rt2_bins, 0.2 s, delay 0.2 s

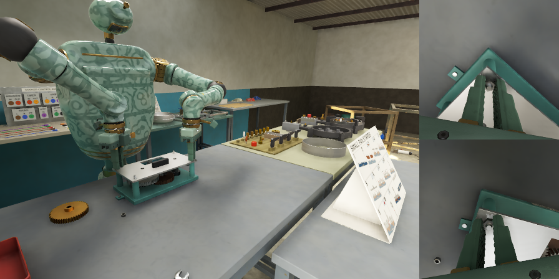R 304 -133 96, 0 0 -100, -47 88 0, 11. L 429 105 96, 0 0 -100, 46 -89 0, 11. Base. Camera 1049 -484 399, -64 72 -26, 74 67 1

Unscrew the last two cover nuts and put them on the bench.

0 128 128 128 128 128 129 199 128 128 128 128 128 129 199 128 128 128
